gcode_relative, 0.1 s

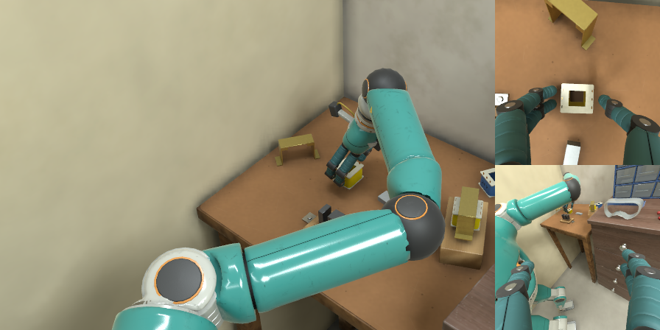R 365 -101 216, 5 89 -45, 97 -14 -18, 126, tips 0 -75 146, 12 74 147, -12 74 147. L 369 660 37, -22 24 -94, 72 70 1, 62, tips 0 40 145, 12 -38 146, -12 -39 147. Base. Camera 239 -332 945, -5 75 -66, 99 -2 -10

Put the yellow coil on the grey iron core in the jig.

T2 G91 G1 X0.0 Y0.4 Z-4.0 A0.0 B0.0 C0.0 S62.8
